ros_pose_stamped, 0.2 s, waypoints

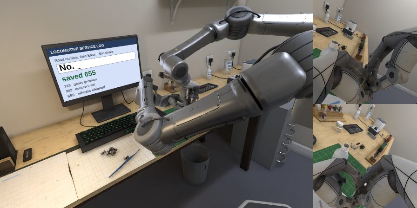R 513 142 138, 0 0 -100, 19 -98 0, 14, tips 16 32 134, 27 62 135, 6 64 134, -11 45 61. L 516 143 110, -85 -32 -42, -36 93 0, 19, tips 15 -32 134, 26 -66 136, 8 -67 136, -11 -47 60. Camera -21 658 505, 76 -48 -44, -56 -83 -8
right_pose: {position: {x: 0.5128, y: 0.1421, z: 0.1376}, orientation: {x: 0.996, y: 0.094, z: 0.002, w: 0.002}}
right_gripper: {position: 0.0144}
right_thumb: {thumb_x: 0.0155, thumb_y: 0.0322, thumb_z: 0.1341}
right_index: {index_x: 0.0265, index_y: 0.0616, index_z: 0.1352}
right_middle: {middle_x: 0.0060, middle_y: 0.0640, middle_z: 0.1342}
right_ring: {ring_x: -0.0107, ring_y: 0.0453, ring_z: 0.0610}
left_pose: {position: {x: 0.5157, y: 0.1430, z: 0.1097}, orientation: {x: 0.155, y: -0.829, z: 0.096, w: 0.528}}
left_gripper: {position: 0.0186}
left_thumb: {thumb_x: 0.0155, thumb_y: -0.0320, thumb_z: 0.1344}
left_index: {index_x: 0.0261, index_y: -0.0662, index_z: 0.1357}
left_middle: {middle_x: 0.0081, middle_y: -0.0674, middle_z: 0.1361}
left_ring: {ring_x: -0.0112, ring_y: -0.0465, ring_z: 0.0602}

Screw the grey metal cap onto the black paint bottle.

right_pose: {position: {x: 0.5122, y: 0.1411, z: 0.1364}, orientation: {x: 0.997, y: -0.071, z: 0.002, w: 0.000}}
right_gripper: {position: 0.0001}
right_thumb: {thumb_x: 0.0185, thumb_y: 0.0652, thumb_z: 0.1202}
right_index: {index_x: 0.0220, index_y: 0.0446, index_z: 0.1284}
right_middle: {middle_x: 0.0056, middle_y: 0.0508, middle_z: 0.1280}
right_ring: {ring_x: -0.0107, ring_y: 0.0461, ring_z: 0.0606}
left_pose: {position: {x: 0.5160, y: 0.1434, z: 0.1097}, orientation: {x: 0.168, y: -0.827, z: 0.106, w: 0.526}}
left_gripper: {position: 0.0036}
left_thumb: {thumb_x: 0.0114, thumb_y: -0.0578, thumb_z: 0.1255}
left_index: {index_x: 0.0242, index_y: -0.0549, index_z: 0.1317}
left_middle: {middle_x: 0.0069, middle_y: -0.0559, middle_z: 0.1310}
left_ring: {ring_x: -0.0112, ring_y: -0.0459, ring_z: 0.0604}
